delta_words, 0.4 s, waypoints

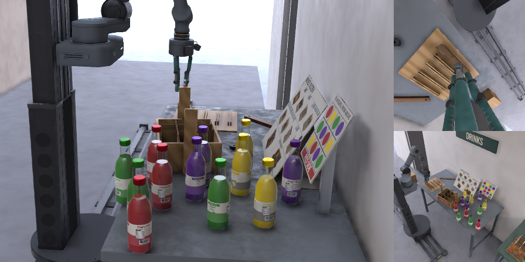R -53 529 2177, -1 100 0, -100 -1 6, 28. Base. Camera 660, 1 31 95, 100 -3 0

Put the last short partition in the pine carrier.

R down 55 away 2 tipaway 0
